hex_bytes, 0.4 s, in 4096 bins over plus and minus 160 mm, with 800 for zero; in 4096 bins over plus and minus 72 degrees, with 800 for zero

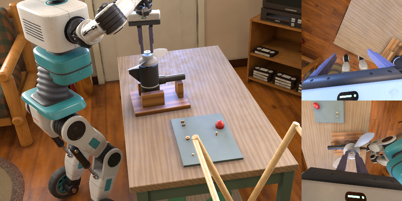R -67 659 1490, 0 100 0, -100 0 2, 29. L -168 644 1881, 0 100 0, 67 0 -74, 128. Base. Camera 924, -4 52 85, 100 8 0

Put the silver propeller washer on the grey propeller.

80280085D800800800D2B800800800800800800000800800800
